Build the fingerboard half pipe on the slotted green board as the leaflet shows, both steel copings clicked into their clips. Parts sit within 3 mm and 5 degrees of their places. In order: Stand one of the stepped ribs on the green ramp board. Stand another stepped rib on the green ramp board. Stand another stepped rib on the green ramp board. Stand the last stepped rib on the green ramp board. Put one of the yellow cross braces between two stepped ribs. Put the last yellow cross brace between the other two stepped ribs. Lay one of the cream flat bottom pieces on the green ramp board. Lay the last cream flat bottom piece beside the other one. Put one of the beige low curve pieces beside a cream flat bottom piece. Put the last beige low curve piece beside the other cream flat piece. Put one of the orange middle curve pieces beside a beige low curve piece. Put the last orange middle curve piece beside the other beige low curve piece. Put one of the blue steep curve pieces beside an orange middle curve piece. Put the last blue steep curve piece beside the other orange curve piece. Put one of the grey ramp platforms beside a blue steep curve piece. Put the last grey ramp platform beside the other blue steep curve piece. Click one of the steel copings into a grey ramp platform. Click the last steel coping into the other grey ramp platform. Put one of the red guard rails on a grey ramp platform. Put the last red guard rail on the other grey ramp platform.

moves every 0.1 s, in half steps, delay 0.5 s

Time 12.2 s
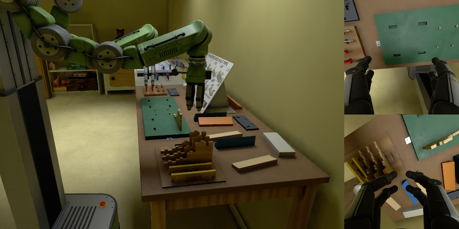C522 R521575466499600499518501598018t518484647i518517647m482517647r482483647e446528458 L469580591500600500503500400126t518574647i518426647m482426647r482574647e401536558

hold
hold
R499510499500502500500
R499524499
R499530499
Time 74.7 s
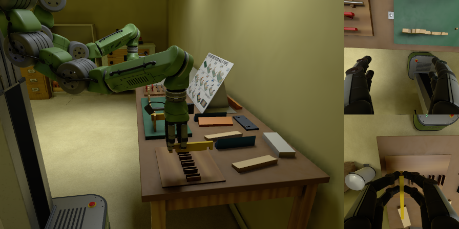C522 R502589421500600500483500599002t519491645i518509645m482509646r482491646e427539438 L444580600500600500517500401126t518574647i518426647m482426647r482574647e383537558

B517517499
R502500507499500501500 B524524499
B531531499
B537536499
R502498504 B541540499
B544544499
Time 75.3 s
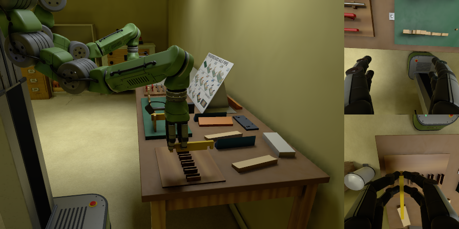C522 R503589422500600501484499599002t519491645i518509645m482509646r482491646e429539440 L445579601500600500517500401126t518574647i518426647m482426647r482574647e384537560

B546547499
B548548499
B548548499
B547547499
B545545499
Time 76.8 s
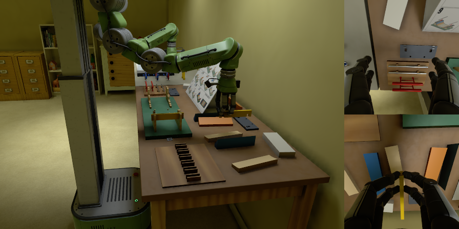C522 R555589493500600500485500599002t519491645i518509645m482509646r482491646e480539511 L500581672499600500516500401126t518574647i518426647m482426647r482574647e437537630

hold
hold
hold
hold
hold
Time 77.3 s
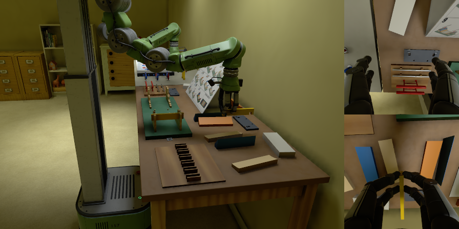C522 R558589497500600500485500599002t519491645i518509645m482509646r482491646e484539515 L502580676500600500516500401126t518574647i518426647m482426647r482574647e440537635

hold
R487494505500482500500
R472490515497462500500
R443486532497444500500
R414484549497430500500
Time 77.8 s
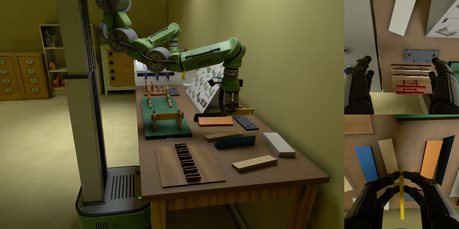C522 R558590497500600500485500599002t519491645i518509645m482509646r482491646e484539515 L503580676500600500516500401126t518574647i518426647m482426647r482574647e441537635

R397480565496422502500
R391476577494418503500
R395472585497416503500
R401470593497416503500
R406470599499418504500
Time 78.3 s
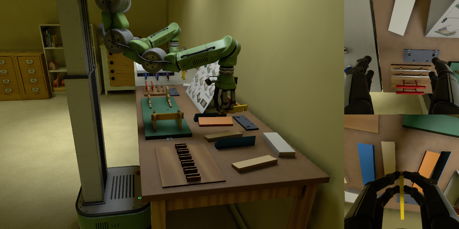C522 R552588500500600499461501592002t519491645i518509645m482509646r482491646e478540517 L503580676500600500516500401126t518574647i518426647m482426647r482574647e441537635

R414470603500418503500
R421470604503416503500
R427472609504416501500
R434474613506418500500
R440478616507418498500
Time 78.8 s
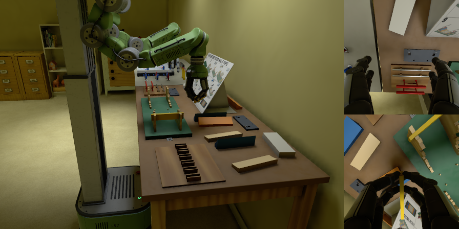C522 R525581521502600495408504540002t519491645i518509645m482509646r482491646e449540526 L502580676500600500516500401126t518574647i518426647m482426647r482574647e441537635

R448482618510416498500
R455488619510416498500
R464498619508418497500
R472508619510418495500
R479518614511418497500
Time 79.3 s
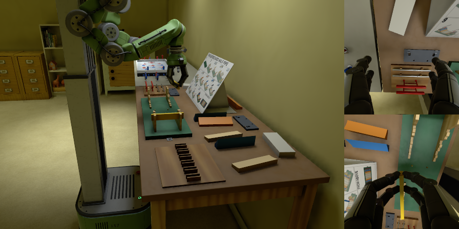C522 R506574547505600497404504471002t519491645i518509645m482509646r482491646e433534524 L503580676500600500516500401126t518574647i518426647m482426647r482574647e441537635

R485530608510418498500
R491544584507428498500
R497550557507442498500
R498542528506466500500
R498526509503488500500
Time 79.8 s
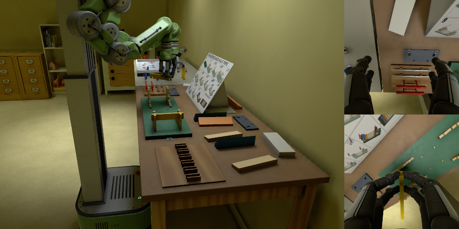C522 R494572582506599509458510410002t519491645i518509645m482509646r482491646e438534526 L503580676500600500516500401126t518574647i518426647m482426647r482574647e441537635

R497512500503498500500
R499504499
hold
hold
hold
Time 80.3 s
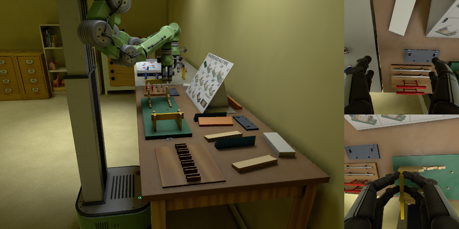C522 R492582602499599515514515402002t519491645i518509645m482509646r482491646e445538534 L503580676500600500516500401126t518574647i518426647m482426647r482574647e441537635

hold
hold
R500498497
hold
hold
hold
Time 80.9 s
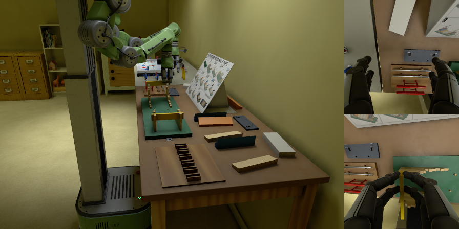C522 R492584602499599516515516402002t519491645i518509645m482509646r482491646e445539534 L503580676500600500516500401126t518574647i518426647m482426647r482574647e441537635

R500500497499498501500
R501504499500498503500
R501510499
R499514499
R499512499
R497510497
R497506494
R498502493
R501502493499500499500
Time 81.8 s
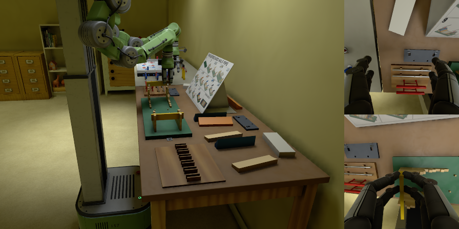C522 R492585602498599516516516403002t519491645i518509645m482509646r482491646e445539534 L503580676500600500516500401126t518574647i518426647m482426647r482574647e441537635

R500502494496500499500m500459468r500541470
R497510500486500498500
R497516506477500495500
R497518506479500497500
R497514503487500499500
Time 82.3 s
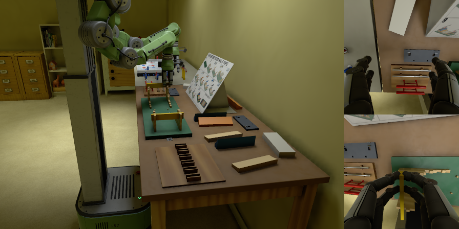C522 R492588601498599516515516403002t519491645i518509645m482509645r482491646e445540533 L503580676500600500516500401126t518574647i518426647m482426647r482574647e441537635

R490508499
R483502495499500499500
R480504495
R481504497
R484504496
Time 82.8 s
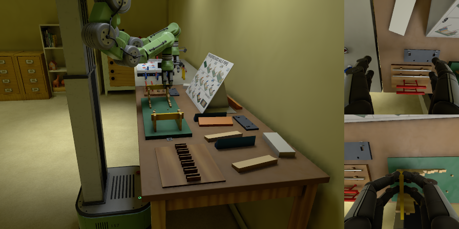C522 R492591602500600503516503401002t519491645i518509645m482509645r482491646e447539538 L503580676500600500516500401126t518574647i518426647m482426647r482574647e441537635

R486504495
hold
R487504496
R491504498500500503500
R497506497
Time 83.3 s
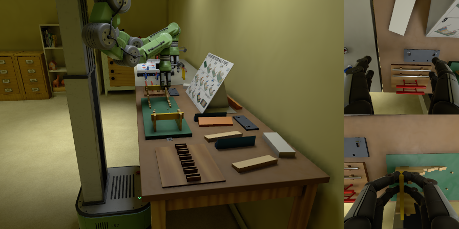C522 R489591602501600500516500401002t519491645i518509645m482509645r482491646e446539538 L503580676500600500516500401126t518574647i518426647m482426647r482574647e441537635

R503506497
R507504498
R510500501
R513498501
hold
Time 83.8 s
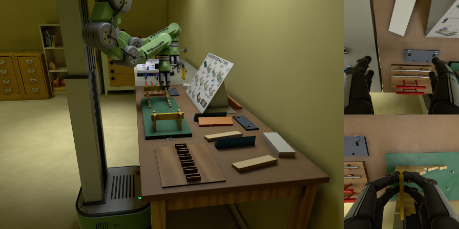C522 R489592602501600501516500401002t519491645i518509645m482509645r482491646e446539537 L503580676500600500516500401126t518574647i518426647m482426647r482574647e441537635

hold
hold
hold
R499504499
R500506500500498500500
